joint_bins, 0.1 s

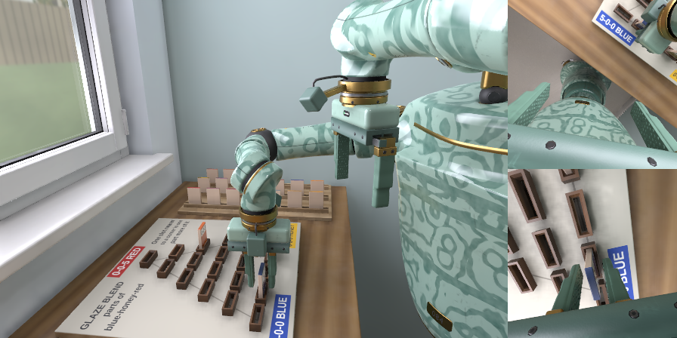R joints 92 38 -82 116 -136 116 153, 451 -138 53, 0 0 -100, -91 42 0, 28. L joints 139 11 -86 109 -87 107 -120, 328 -14 275, 0 0 -100, -7 -100 0, 110. Torso joints 229. Base. Camera 611 428 466, -25 -92 -31, -96 28 -4

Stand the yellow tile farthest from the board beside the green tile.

130 128 129 129 130 130 128 66 128 128 128 128 128 128 128 255 128 128 128 128
